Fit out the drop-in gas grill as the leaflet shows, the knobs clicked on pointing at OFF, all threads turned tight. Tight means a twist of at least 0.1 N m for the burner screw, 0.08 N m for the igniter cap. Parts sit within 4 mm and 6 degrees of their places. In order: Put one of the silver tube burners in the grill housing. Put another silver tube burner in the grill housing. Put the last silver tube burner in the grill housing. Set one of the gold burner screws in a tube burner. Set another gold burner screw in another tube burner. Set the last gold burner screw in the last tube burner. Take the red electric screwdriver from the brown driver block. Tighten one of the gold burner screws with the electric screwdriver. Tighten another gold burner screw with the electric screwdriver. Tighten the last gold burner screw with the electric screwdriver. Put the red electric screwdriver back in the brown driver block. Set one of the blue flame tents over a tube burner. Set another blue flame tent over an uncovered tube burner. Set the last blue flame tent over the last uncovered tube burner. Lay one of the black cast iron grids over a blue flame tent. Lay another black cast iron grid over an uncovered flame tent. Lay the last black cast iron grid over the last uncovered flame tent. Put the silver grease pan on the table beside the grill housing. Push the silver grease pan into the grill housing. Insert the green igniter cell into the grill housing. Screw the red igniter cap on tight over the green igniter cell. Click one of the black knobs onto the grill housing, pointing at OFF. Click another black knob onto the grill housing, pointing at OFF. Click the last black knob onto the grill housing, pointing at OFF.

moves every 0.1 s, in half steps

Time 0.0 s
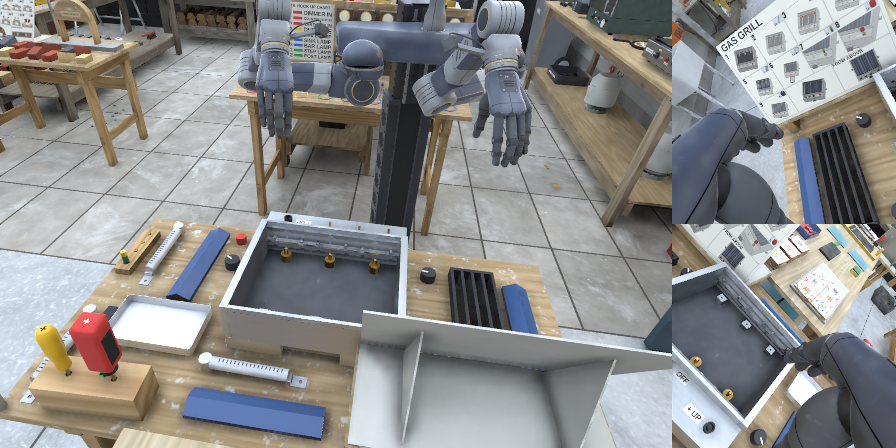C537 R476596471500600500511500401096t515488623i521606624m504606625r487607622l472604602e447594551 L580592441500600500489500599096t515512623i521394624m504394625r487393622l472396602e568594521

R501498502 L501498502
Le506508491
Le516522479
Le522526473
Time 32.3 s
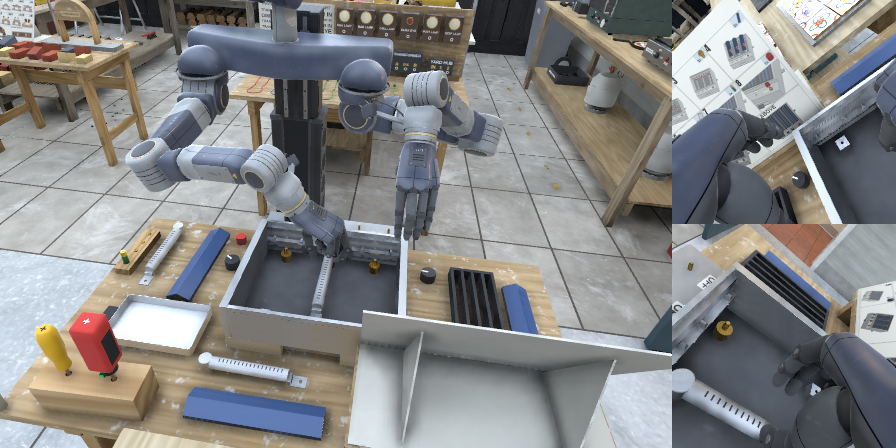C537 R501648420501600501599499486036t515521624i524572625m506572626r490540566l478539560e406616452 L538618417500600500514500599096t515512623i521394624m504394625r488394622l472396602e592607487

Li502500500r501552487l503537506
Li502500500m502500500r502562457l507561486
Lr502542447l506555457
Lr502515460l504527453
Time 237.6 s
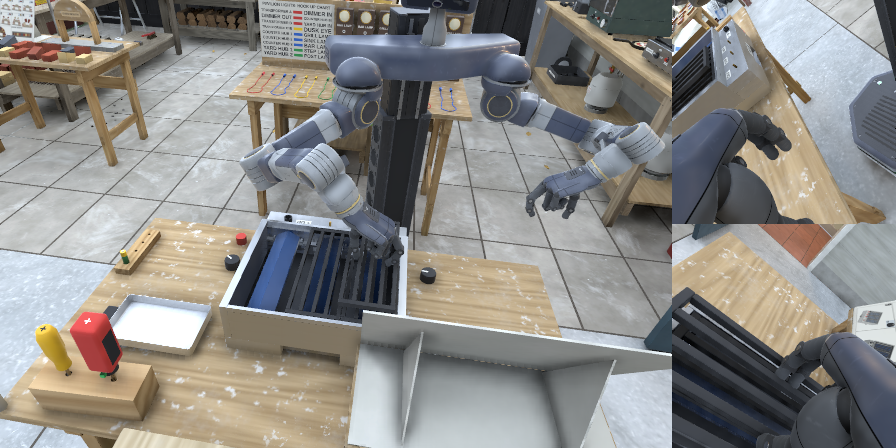C537 R523646417500600499599500486052t515513625i524580625m506580625r490542556l478542551e461628476 L638645463500600500599500486066t515494625i524413626m506413625r490460566l479461560e690622521

R397496508e471498540
R397496508e474494537
R398494510e477492533
R398492510e480490530
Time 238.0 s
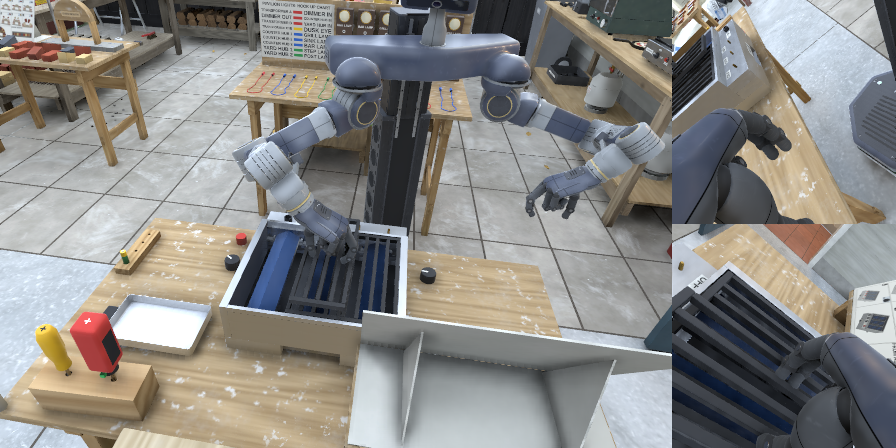C537 R503647419500600500599500486052t515513625i524580625m506580625r490542556l478542551e455628485 L638646463500600500599500486066t515494625i524413626m506413625r490460566l479461560e690622521

R398494510e483488526
R398496510e484484521
R407504508e489488518
R423512509e493492513
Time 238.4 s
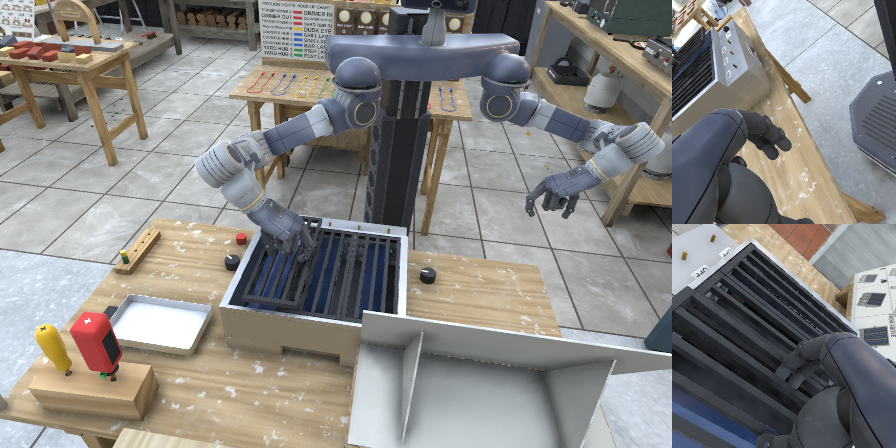C537 R478648420500600500599499486052t515513625i524580625m506580625r490542556l478542551e452626491 L638645463500600500599500486066t515494625i524413626m506413625r490460566l479461560e690622521

R457508507e497494505
R489498503e500498500
Re501496496
hold
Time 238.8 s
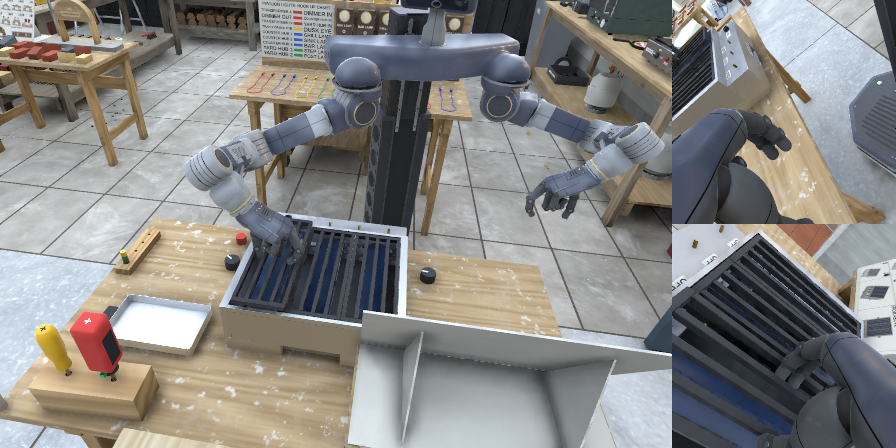C537 R474650420500600500599500486052t515513625i524580625m506580625r490542556l478542551e451626492 L638645463500600500599500486066t515494625i524413626m506413625r490460566l479461560e690622521

hold
R499492504498500499500
R497492505496500501500
R498492506494500500500
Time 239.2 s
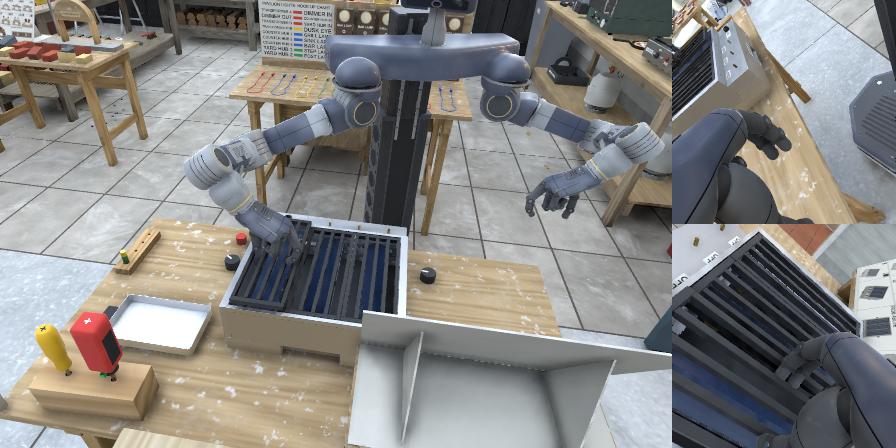C537 R474650421500600498599500486052t515513625i524580625m506580625r490542556l478542551e451626492 L638645463500600500599500486066t515494625i524413626m506413625r490460566l479461560e690622521

R500492506494498500500
R500496506493500502500
R501500504493500502500
R502502507
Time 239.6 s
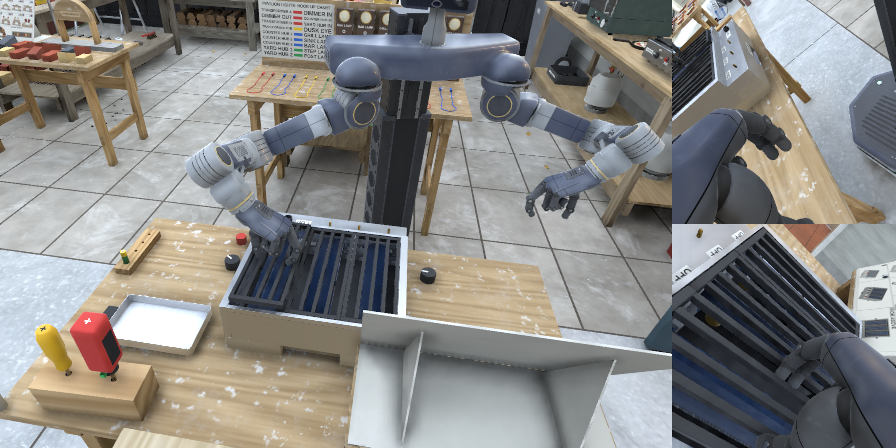C537 R473651421499600493599500486052t515513625i524580625m506580625r490542556l478542551e451628495 L638645463500600500599500486066t515494625i524413626m506413625r490460566l479461560e690622521

R504502509
R502502507502500499500
R501502502506500500500
R502504501506500500500
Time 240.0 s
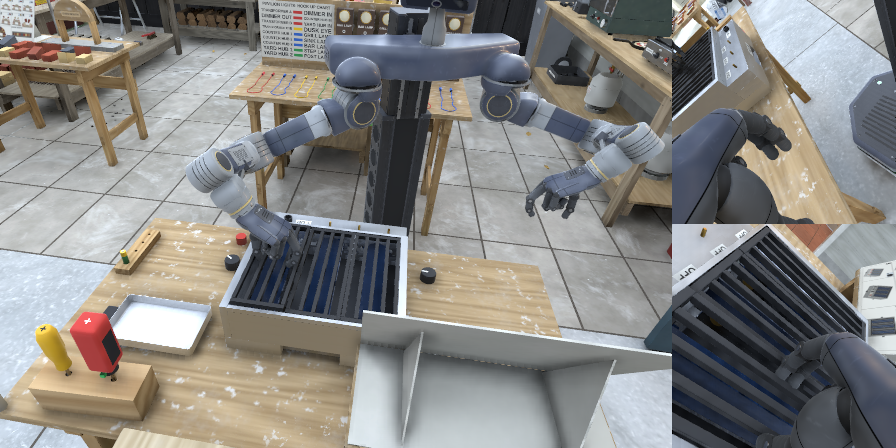C537 R473654421499600496599500486052t515513625i524580625m506580625r490542556l478542551e451629495 L638645463500600500599500486066t515494625i524413626m506413625r490460566l479461560e690622521

R502504501506500500500
R503500503
R503496503
hold
hold
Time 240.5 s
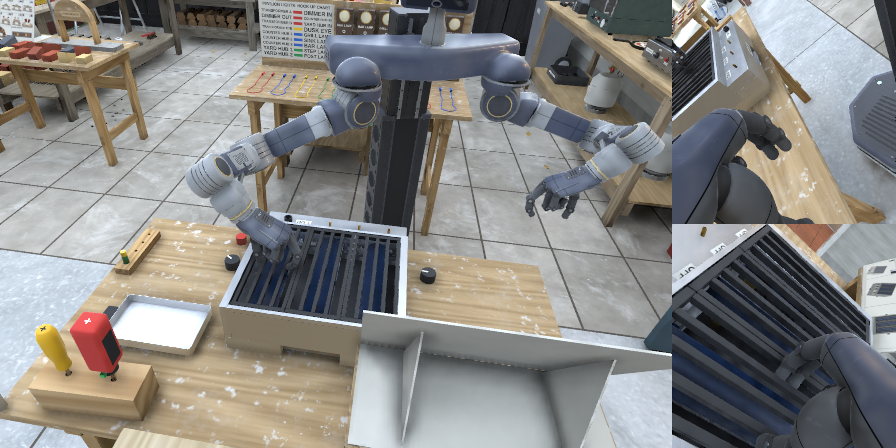C537 R473655421500600498599500486052t515513625i524580625m506580625r490542556l478542551e451629494 L638645463500600500599500486066t515494625i524413626m506413625r490460566l479461560e690622521

hold
R501492502
hold
R499490504t502539489m500480494r500501499
R497490503
R497492503
R501494504
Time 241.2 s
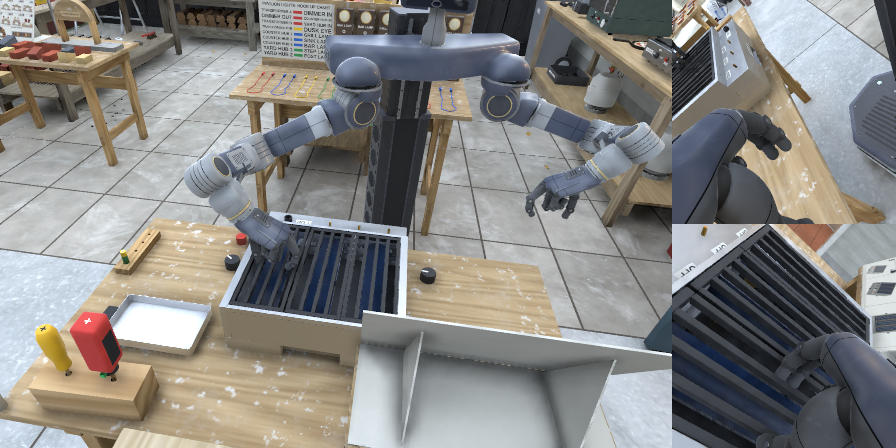C537 R473655421500600498599500486052t515513625i524580625m507580625r490543556l478542551e451629493 L638645463500600500599500486066t515494625i524413626m506413625r490460566l479461560e690622521

hold
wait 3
R501500502t501531493i499485498m499484496
Rt500511499i500495500m500495499
R501498502t500499500i500501500m500501500
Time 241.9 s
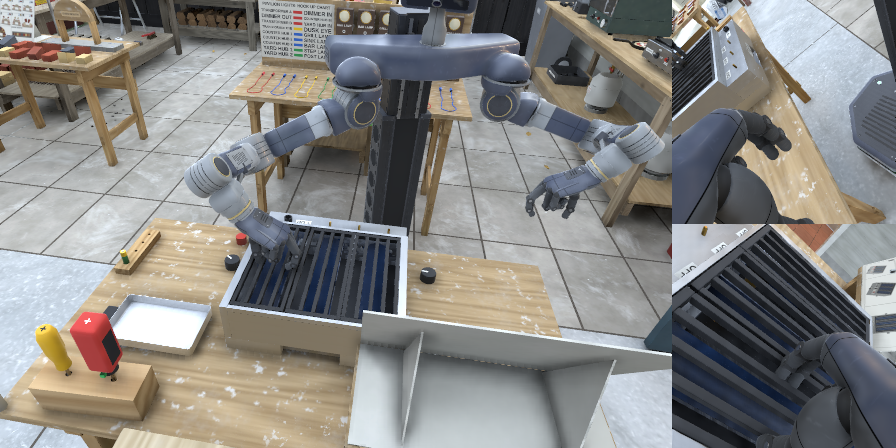C537 R473655422500600498599500486053t515513625i524580625m507580625r490543556l478542551e451629494 L638645463500600500599500486066t515494625i524413626m506413625r490460566l479461560e690622521

Rt500498500i500502500m500502500
R501500502500500500500t500497500i500503500m500503500
Rt500497500i500504500m500504500
Rm500505500
Ri500499500
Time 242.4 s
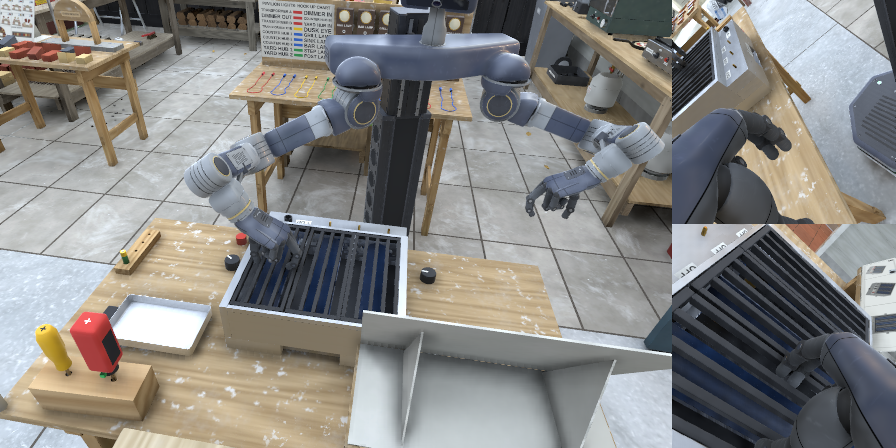C537 R473655422500600498599499486059t515509625i524585626m507582625r490543556l478542551e451629494 L638645463500600500599500485066t515494625i524413626m506413625r490460566l479461560e690622521

R501496502t500503500m500499500r500497510l501497509
R501484502t501513499i499494500m500494500r500498508l501498507e494484498
R501468502t502523497i499490499m500489498r500499504l500499503
R501454502t501522497i499491499m499489498r500500497l500500498
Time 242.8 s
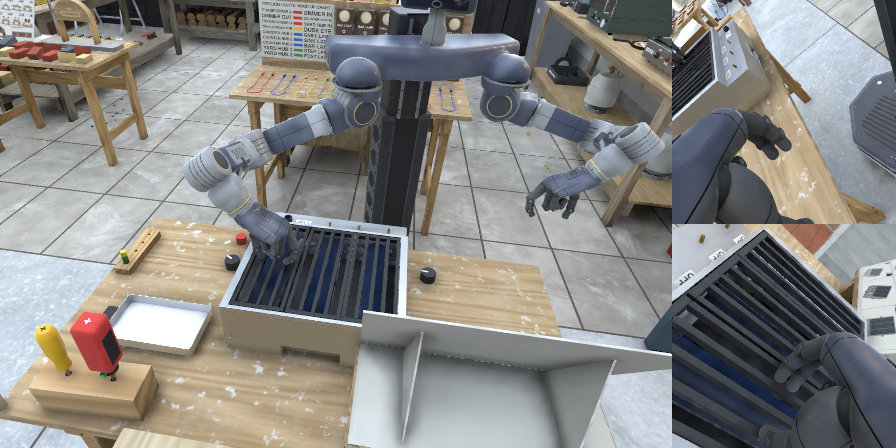C537 R473651422500600498599500486036t516525623i523576625m506574624r490541562l479540557e451626493 L638646463500600500599500486066t515494625i524413626m506413625r490460566l479461560e690622521

R501450502t499491500i501503500m500506501r500500502l500500502e493468494
R499468502r500499504e493470496
R499488502r500500505e499490498
Ri500503500e501500498
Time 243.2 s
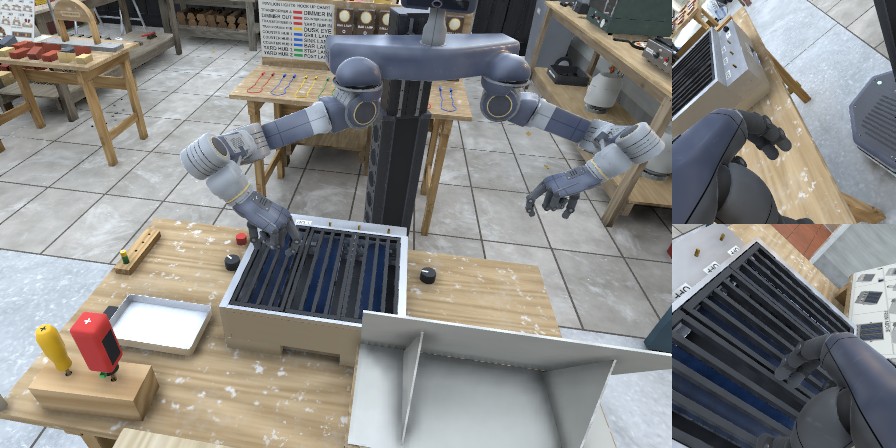C537 R473645422500600498599500486053t515513624i524581625m506582625r490540565l479539559e449622493 L638645463500600500599500486066t515494625i524413626m506413625r490460566l479461560e690622521

hold
hold
R528498528e492500523
R554498554e486506546
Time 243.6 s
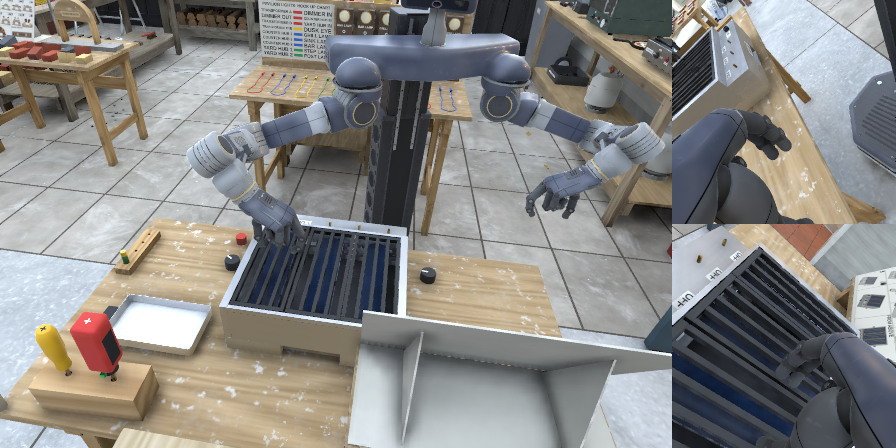C537 R477645425500600498599500486056t515511624i524582625m506582625r490540566l479539559e449622495 L638645463500600500599500486066t515494625i524413626m506413625r490460566l479461560e690622521

R564498562500500500500e490514547
R565498561e496522538
R565500561502500499500e500524533
R565500559e501522529
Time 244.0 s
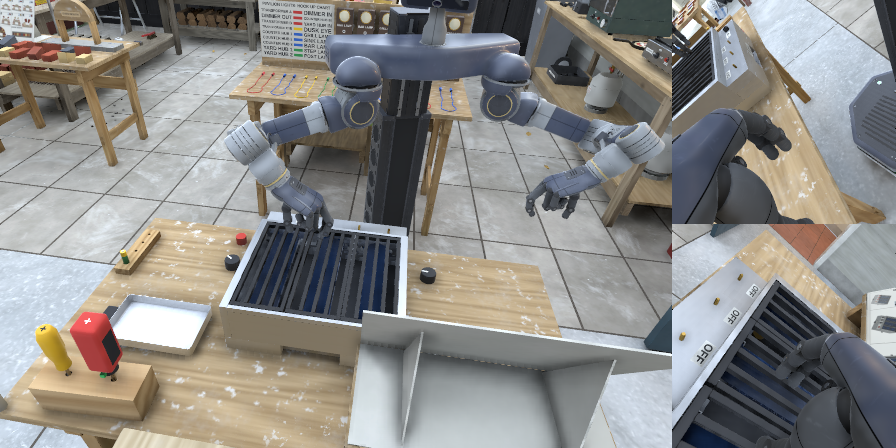C537 R489645437500600499599500486056t515511624i524582625m506582625r490540566l479539559e447626505 L638645463500600500599500486066t515494625i524413626m506413625r490460566l479461560e690622521

R563498560e501518527
R563498560e502518525
R563498560e503516521
R557498557e501510519
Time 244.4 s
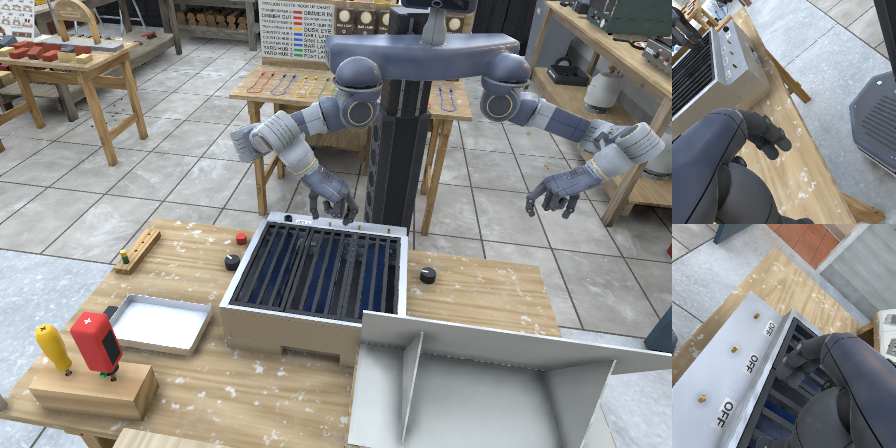C537 R503645450500600499599500486056t515511624i524582625m506582625r490540566l479539559e447630511 L638645463500600500599500486066t515494625i524413626m506413625r490460566l479461560e690622521

R536500534502500499500e502508509
hold
hold
hold
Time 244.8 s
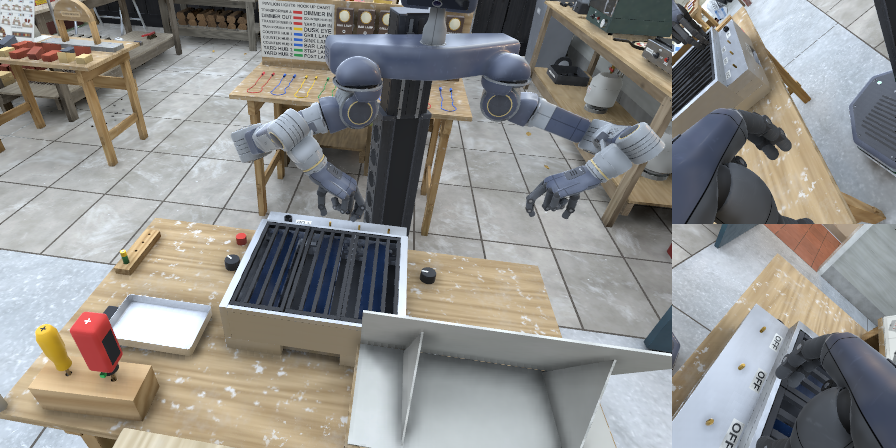C537 R508645454500600500599500486056t515511624i524582625m506582625r490540566l479539559e448631512 L638646463500600500599500486066t515494625i524413626m506413625r490460566l479461560e690622521

hold
hold
B500498500
B499493498
B497486494
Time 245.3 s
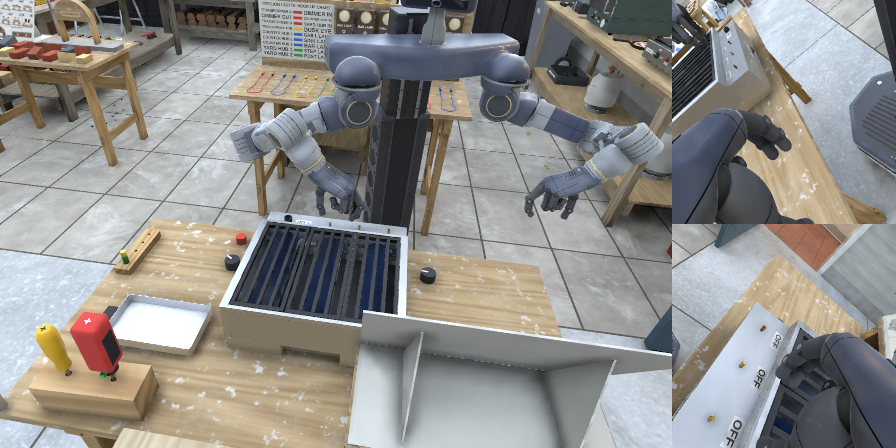C537 R506645454500600500599500486056t515511624i524582625m506582625r490540566l479539559e446631512 L637646463499600500599501485066t515494625i524413626m506413625r490460566l479461560e689622521

R495500503 B496478491
B494470489
B493463486
B492457484
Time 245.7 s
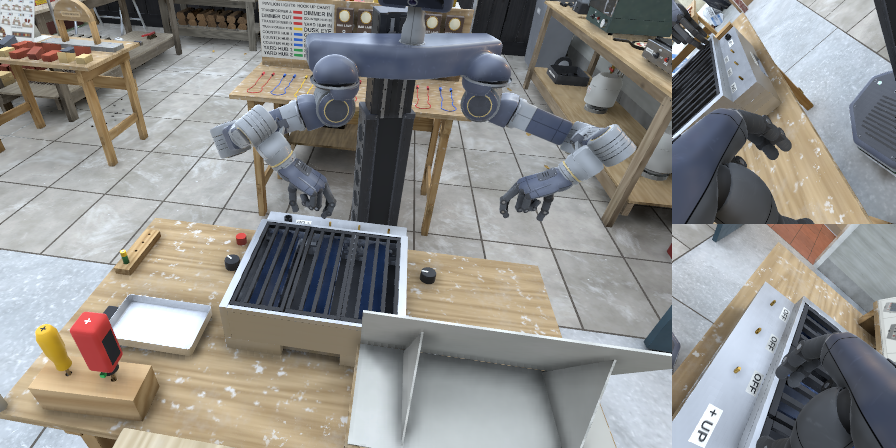C537 R491645456500600500598500482056t515511624i524582625m506582625r490540566l479539559e432631516 L621646460499600500598500482066t515494625i524413626m506413625r490460566l479461560e675622516

B491452482
B489447480
B488442478
B488438476
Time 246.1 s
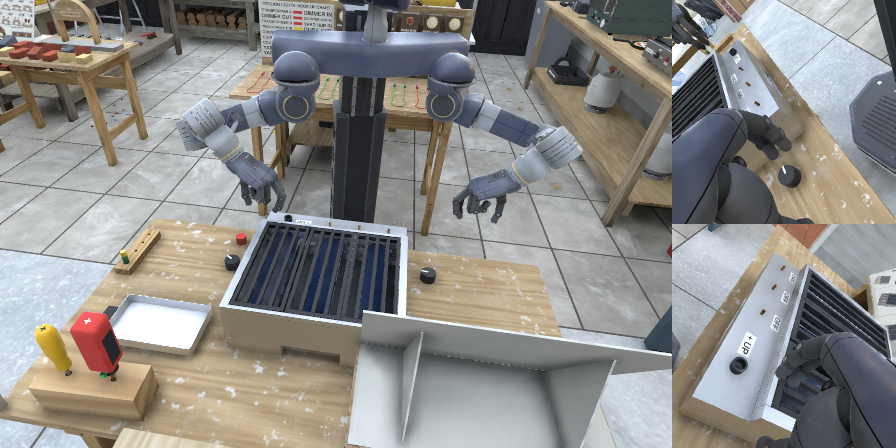C537 R457645462500600500597500476056t515511624i524582625m506582625r490540566l479539559e406631524 L588646457500600500597500475066t515494625i524413626m506413625r490460566l479461560e649622510

B487436475
B487434475
B487433475
B486433474
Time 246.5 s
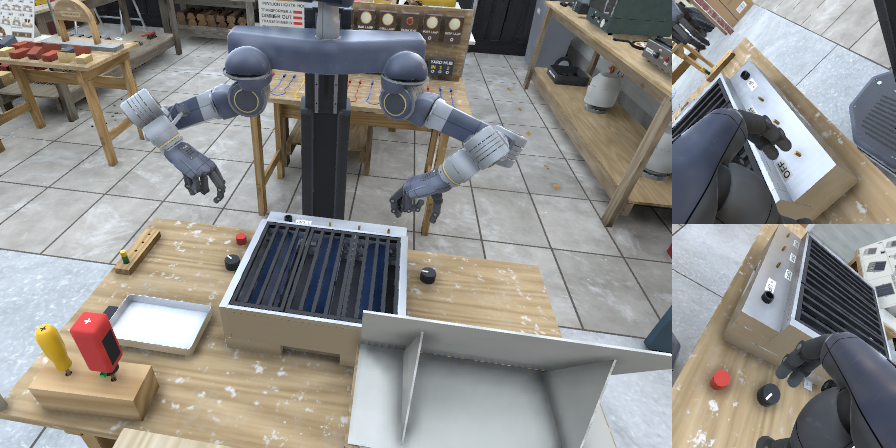C537 R425645470500600500595500469056t515511624i524582625m506582625r490540566l479539559e375631537 L554645456500600500595500468066t515494625i524413626m506413625r490460566l479461560e616622504

B486433474
B487435475
B487437476
B488441478
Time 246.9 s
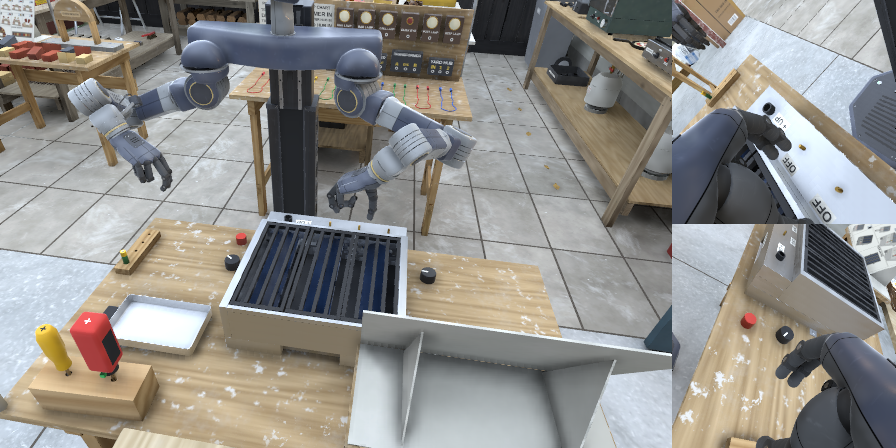C537 R385645483500600500592500461056t515511624i524582625m506582625r490540566l479539559e345631552 L513645457500600500592500460066t515494625i524413626m506413625r490460566l479461560e582622500

B489445479
B490449481
B491455483
B493461485
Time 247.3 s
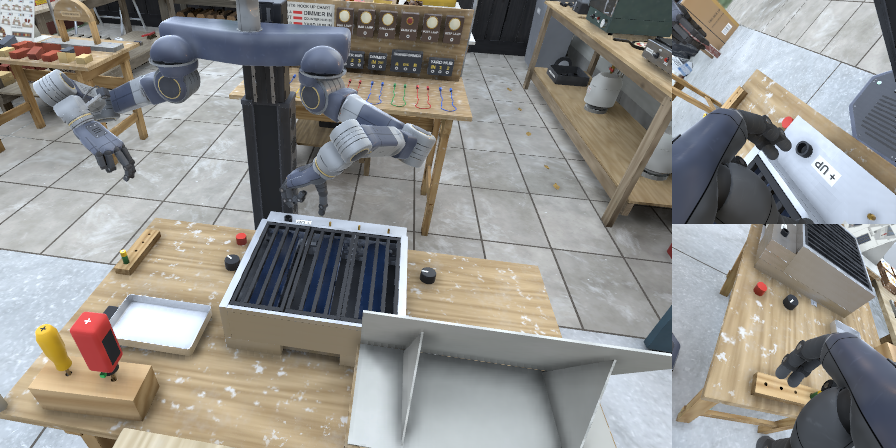C537 R359645493501600500590500456056t515511624i524582625m506582625r490540566l479539559e322631566 L485645461500600500589500455066t515494625i524413626m506413625r490460566l479461560e556622499

B494467487
B495474490
B497482493
B498490496
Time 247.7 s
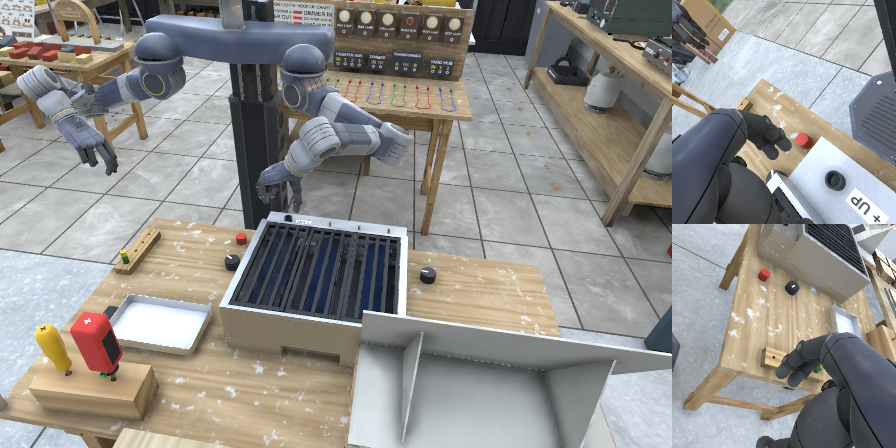C537 R347645499501600500588500453056t515511624i524582625m506582625r490540566l479539559e311631573 L472645463500600500588500453066t515494625i524413626m506413625r490460566l479461560e542622499

hold
hold
hold
hold
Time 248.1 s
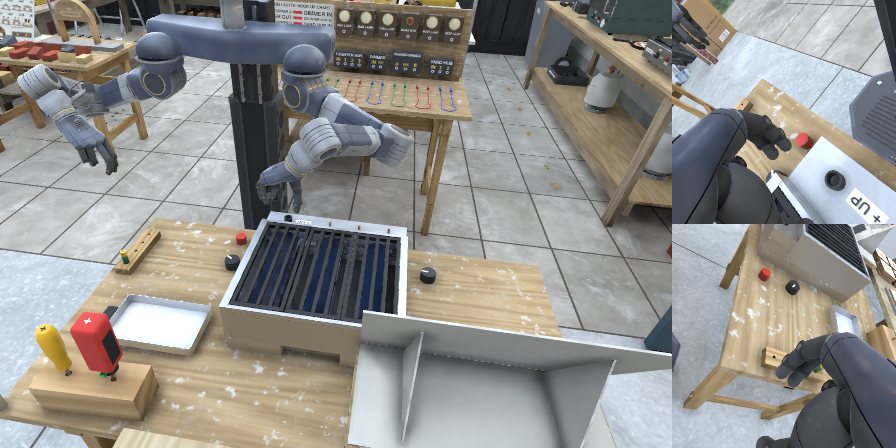C537 R347645499500600500588500453056t515511624i524582625m506582625r490540566l479539559e310631574 L473646463500600500588500453066t515494625i524413626m506413625r490460566l479461560e541622500

hold
Li499499500
Lt500507500i499490498m500495500r500500503
Lt497522497i499476493m500483497r499498517l501503507
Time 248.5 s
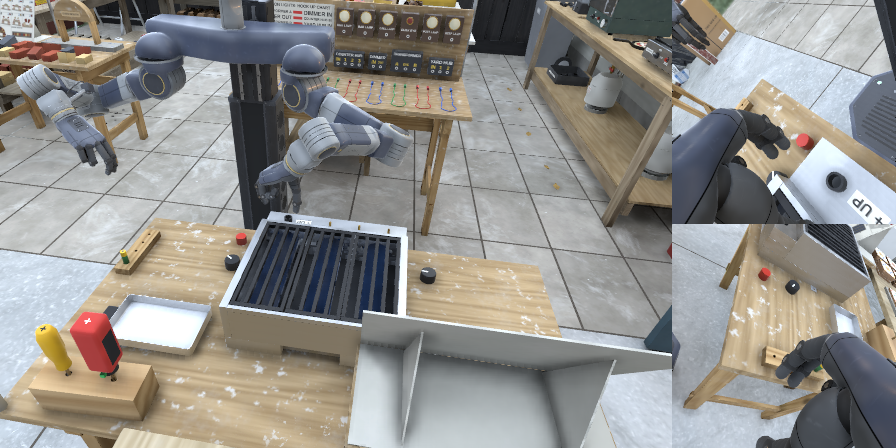C537 R347645499500600500588500453056t515511624i524582625m506582625r490540566l479539559e310631574 L473645463500600500588500453074t515498625i523407625m506410625r490460568l479461560e541622500

Lt500535488i498469488m499468490r496470544l498489534
Lt501533483i498471486m498468487r496428542l493451544
Lt501521485i498479487r498414518l490415516
Lt499509491m499486491l491428493
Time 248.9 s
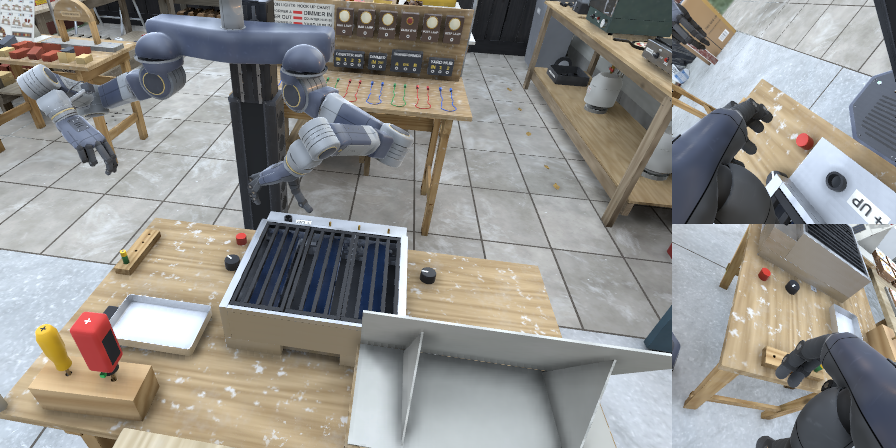C537 R347645499500600500588500453056t515511624i524582625m506582625r490540566l479539559e310631574 L473645463500600500588500453096t515533610i521375610m504377613r486397615l472416606e541622500

Ll497464483
Lt500501498i500499499r501492496l501490491
L495500497500496500500t501496504i500505504m500504504r500502503l503500501
L475504479500482500500i500505505
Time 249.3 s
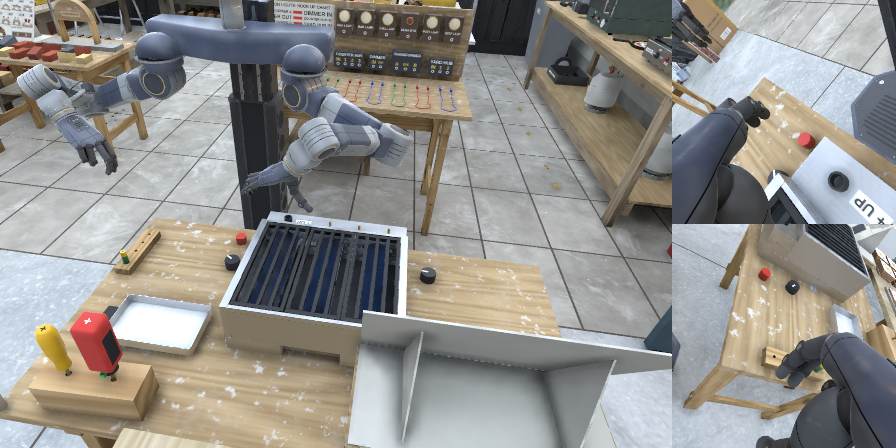C537 R347645499500600500588500453056t515511624i524582625m506582625r490540566l479539559e310631574 L472645462500600500589500454096t515535607i521371607m504371609r487370605l470378588e541622499

L456506464500470500500r500505504
L449506458500464500500t500497503i500504503m500504503r500504504
L449506458498464499500t500497503i500503503e481496476
L449506458498464499500t500498501i500501500m499500500e481492476
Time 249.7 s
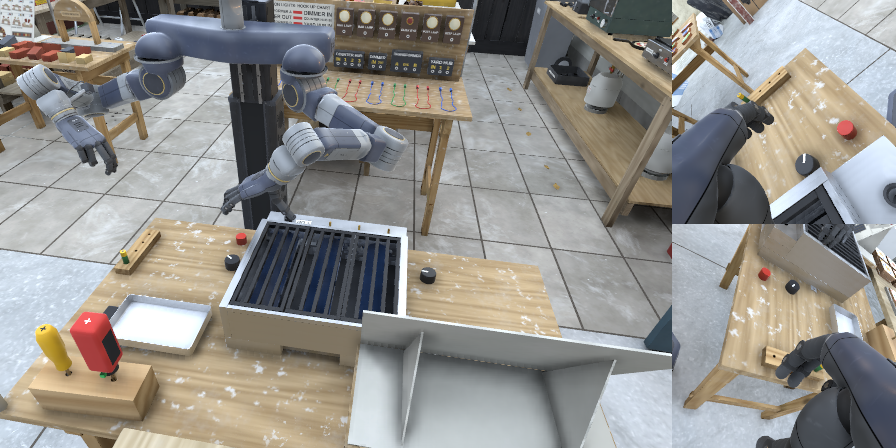C537 R347645499500600500588500453056t515511624i524582625m506582625r490540566l479539559e310631574 L460647452501600500598499481096t515530613i521377613m504377614r487376611l471381590e537622494

L449506458498464501500t500498501i500502501m500501500e479492476
L449506458499464502500i500501501m500501501e478494475
L449506458499464502500t500498501i500503502m500502501e474492472
L449506458498464501500t500493504i500505503m500503501
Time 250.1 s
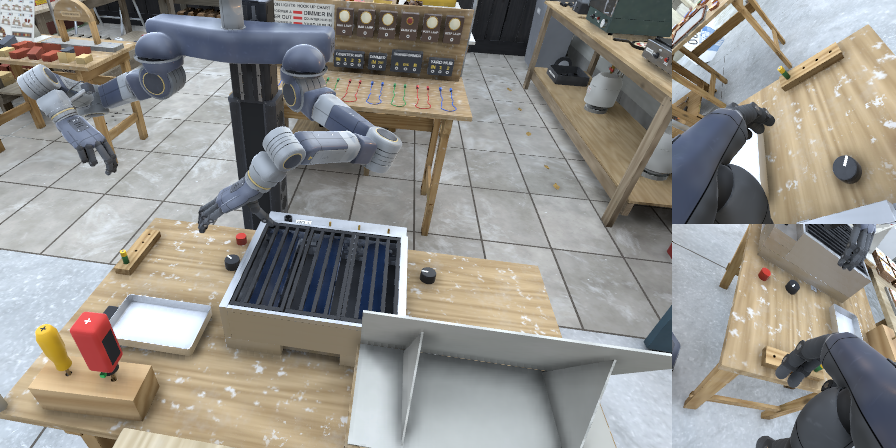C537 R347645499500600500588500453056t515511624i524582625m506582625r490540566l479539559e310631574 L449649442500600501600500508096t515528613i521379614m504378615r487377612l471381590e532620489

L449506458498464499500t500502499i500499500m500499500
L449504458498466499500t500502499i500499500m500499500
L449504458498466501500t500505497i500497498
L449506458498464501500t500501499i500499499
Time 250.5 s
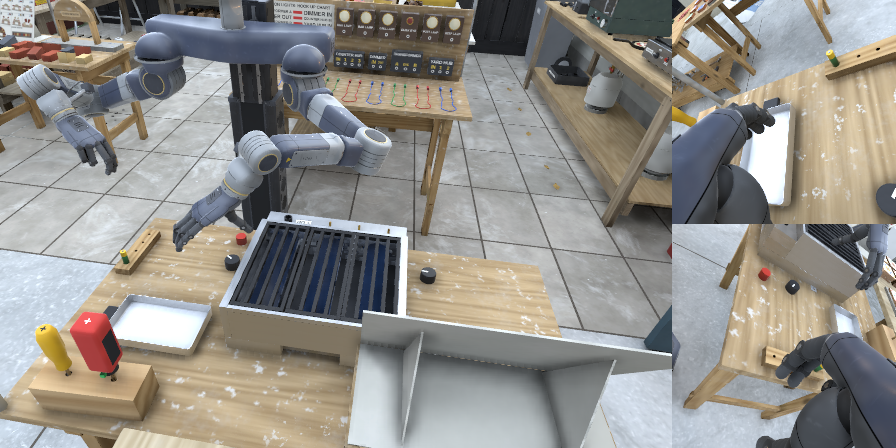C537 R347645499500600500588500453056t515511624i524582625m506582625r490540566l479539559e310631574 L437651432500600500594500535096t515529613i521379614m504378615r487377612l471381590e525618482

L452506456498464499500e462480471
L449506458498464499500e458476470
L449506458498464499500
L449504458499464502500
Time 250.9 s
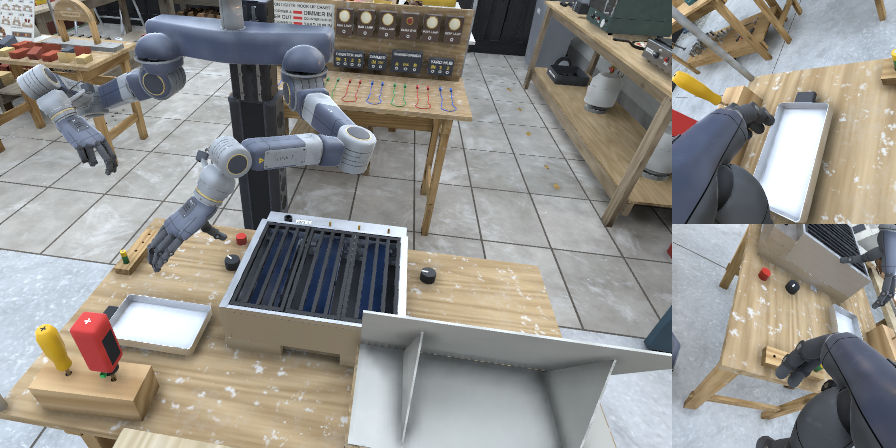C537 R347645499500600500588500453056t515511624i524582625m506582625r490540566l479539559e310631574 L426652422501600501581499559096t515529613i521378614m504378615r487377612l471381590e515614475

L449504458499464502500
L451506458498464499500
L451506458498466499500
L451506458498466499500e430484482
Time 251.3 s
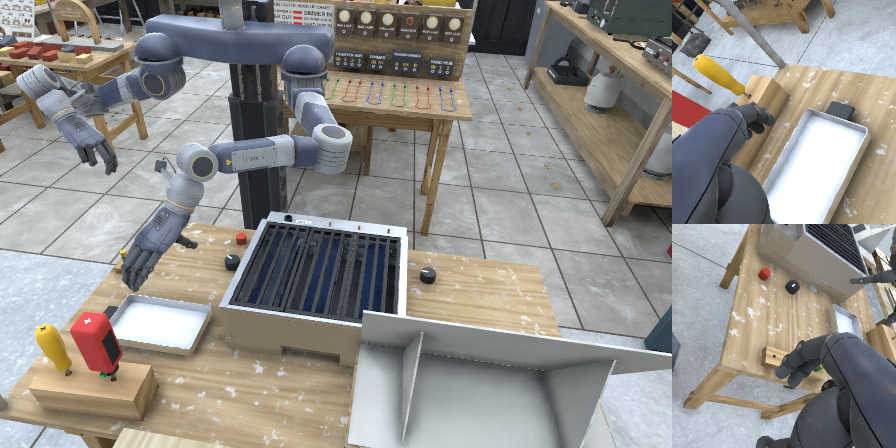C537 R347645499500600500588500453056t515511624i524582625m506582625r490540566l479539559e310631574 L416654413500600501565499576096t515529613i521378614m504378615r487377612l471381590e502611470

L451508458498464499500e425480484
L454510461498464499500
L461518467498464499500
L470528473498464501500
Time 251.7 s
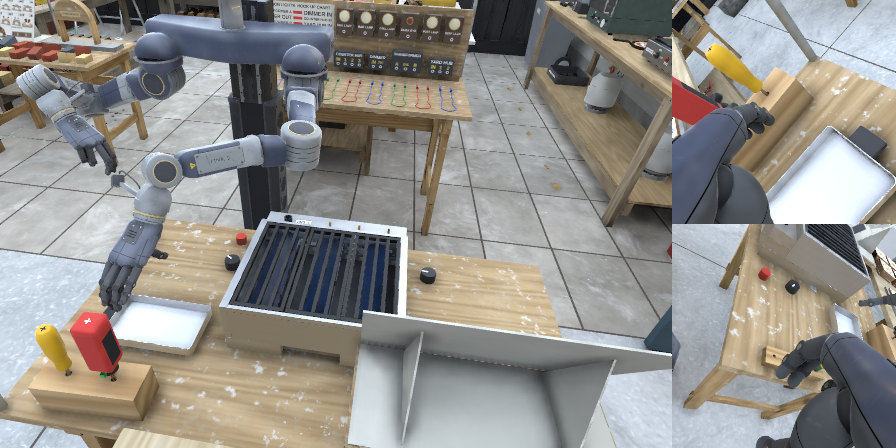C537 R347645499500600500588500453056t515511624i524582625m506582625r490540566l479539559e310631574 L405657404500600501541499591096t515529613i521378614m504378615r487377612l471381590e485608467

L480540482498464499500
L490550489500464500500
L497550497500470500500
L502530501498484499500
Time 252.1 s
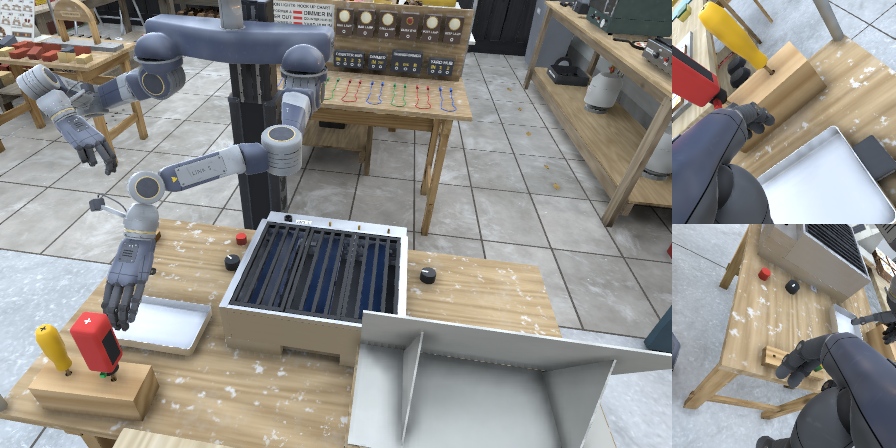C537 R347645499500600500588500453056t515511624i524582625m506582625r490540566l479539559e310631574 L402668401500600501515499599096t515529613i521378614m504378615r487377612l471381590e474612468

hold
hold
L501498502
L501506502
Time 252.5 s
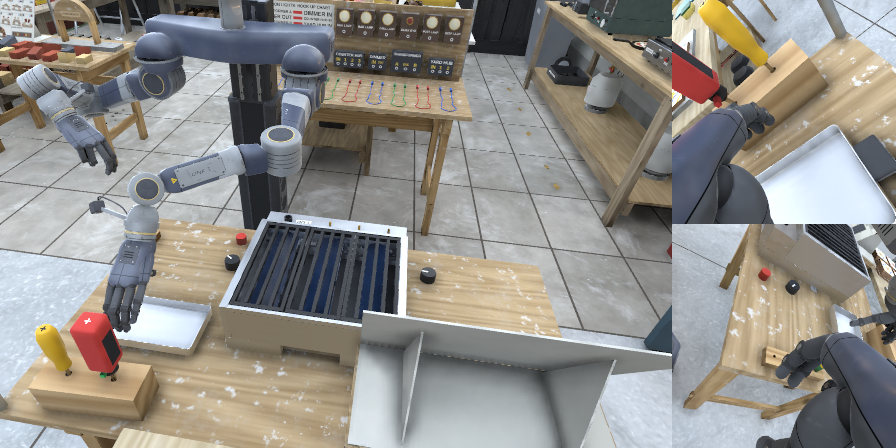C537 R347645499500600500588500453056t515511624i524582625m506582625r490540566l479539559e310631574 L402668401500600500514500599096t515529613i521378614m504378615r487377612l471381590e474612468

L503532503e494510500
L506556502
L506560502
L503552503
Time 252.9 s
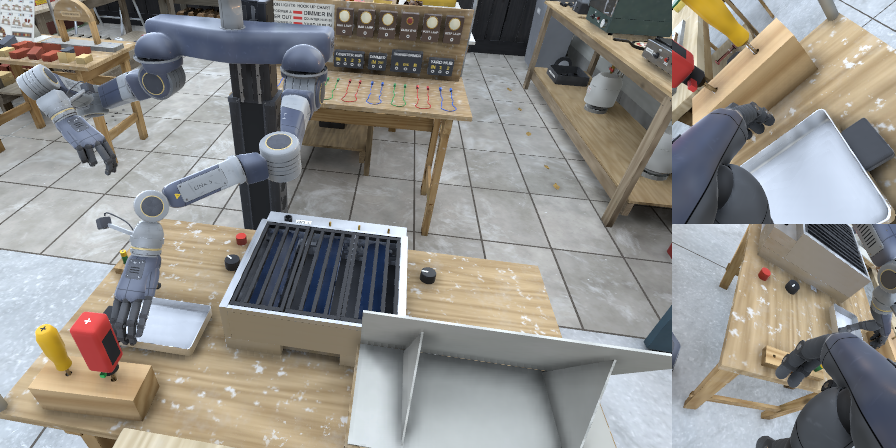C537 R347645499500600500588500453056t515511624i524582625m506582625r490540566l479539559e310631574 L402680401501600500515500599096t515529613i521378614m504378615r487377612l471381590e473617469

L503542503
L503532503
L501516502
hold
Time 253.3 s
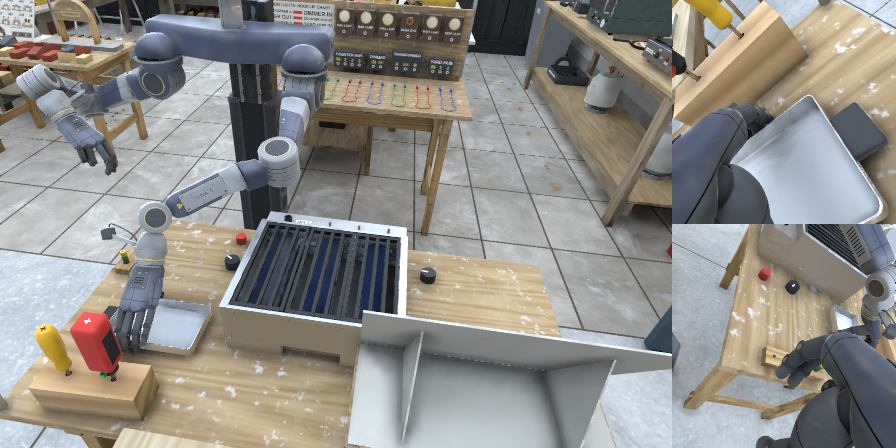C537 R347645499500600500588500453056t515511624i524582625m506582625r490540566l479539559e310631574 L402686401501600500515500599096t515529613i521378614m504378615r487377612l471381590e472621470

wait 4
L504496501
hold
hold
Lt500501499i500501501m500501501r500503502l500501501
Lt500498502i500505504m500505504r500506504l501504504
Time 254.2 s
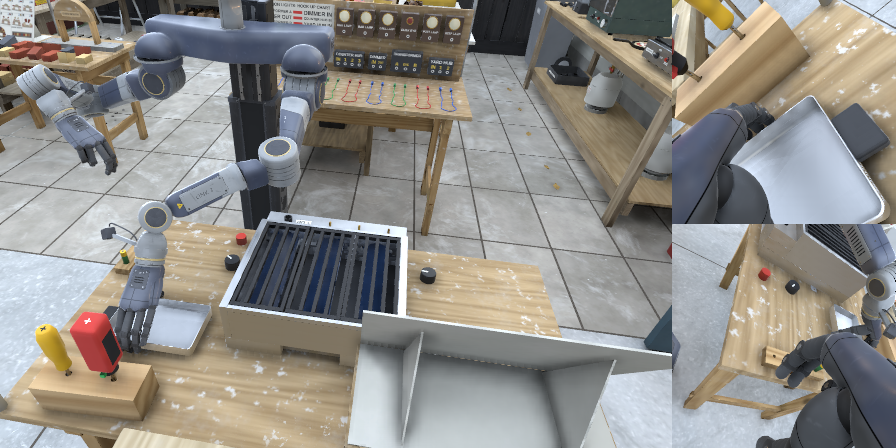C537 R347645499500600500588500453056t515511624i524582625m506582625r490540566l479539559e310631574 L402685401501600500515500599096t515529612i521379614m504378615r487378613l471381591e473620470

Lr500506504
Lt500498502i500506504m500505504r500506504l500504504
Lt500498501i500506504m500505504r500506503l500505504
Lt500497501i500501500m500506503r500505503l500505504
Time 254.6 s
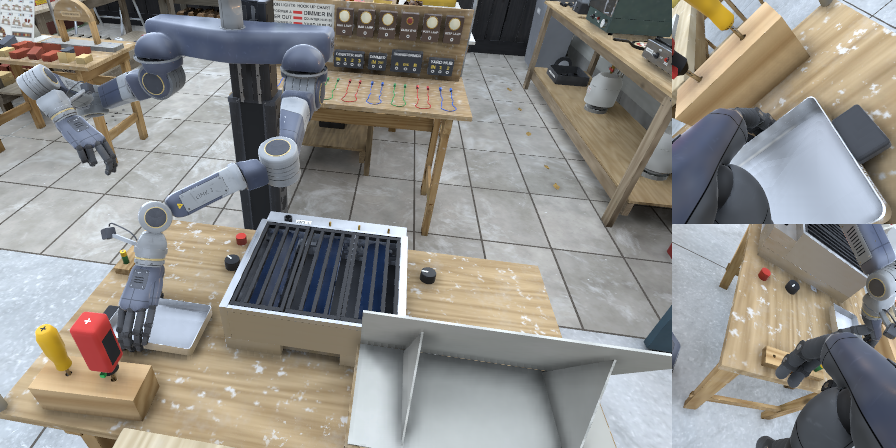C537 R347645499500600500588500453056t515511624i524582625m506582625r490540566l479539559e310631574 L402685401500600500515500599096t515526615i521384619m504385621r487386617l472388596e473620470

Lt500496502m500506503r500505503l500505504
Lt500495503m500506503r500504503l500505504
L501500502t500497502i500501501m500501500r500501500
Lt500494503i500505503m500502500r500503501
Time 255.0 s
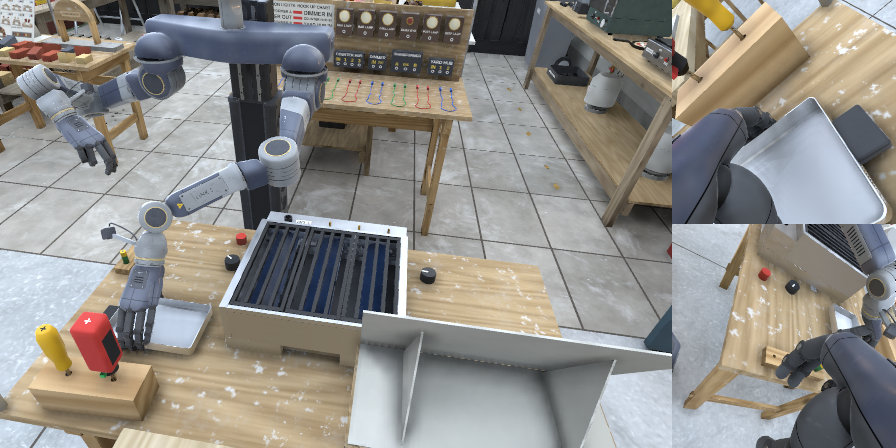C537 R347645499500600500588500453056t515511624i524582625m506582625r490540566l479539559e310631574 L402685401501600500515500599096t515522617i521384618m504388623r487388619l472393601e473620470

Lt501488504i500509504m500504500r500504501
Lt501484505i500510504m500507501
Li500509503
Lt500484504i500511504m500510502r500505502l500503502
Lt499485504
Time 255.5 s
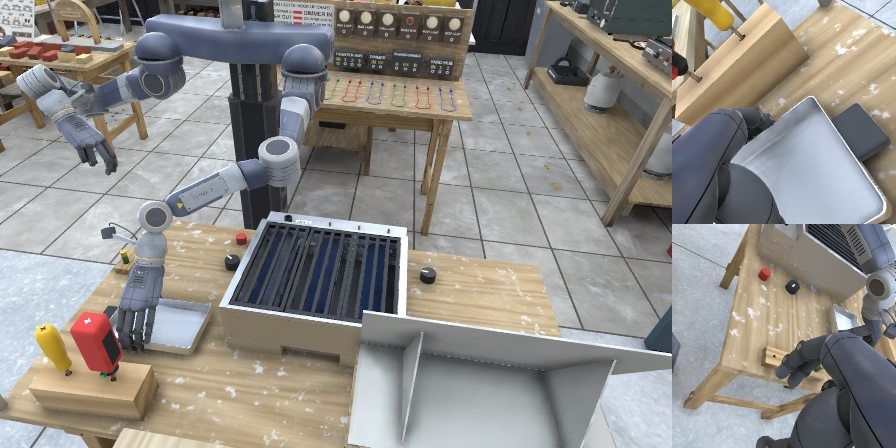C537 R347645499500600500588500453056t515511624i524582625m506582625r490540566l479539559e310631574 L402685401500600500515500599096t516518619i521386619m504388622r487388619l472395602e473620470

Li500512505r500506502
Lm500511503r501507502l500501501
hold
L501486502
L501468502
L502440501t496487503l500499499e506468493
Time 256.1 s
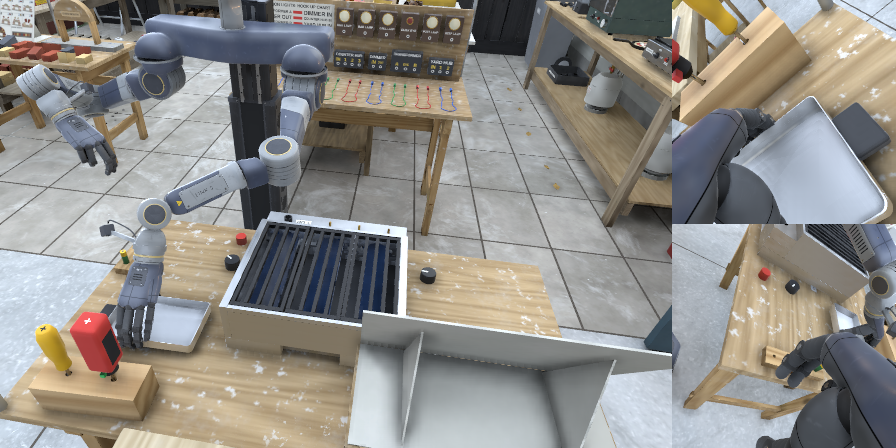C537 R347645499500600500588500453056t515511624i524582625m506582625r490540566l479539559e310631574 L402682401500600500515500599096t517518619i521385619m504388623r487388619l472396602e473619469

L504416501e506456491
L504406501e504454493
L501408502t494487503i500513505e503456497
L501436502
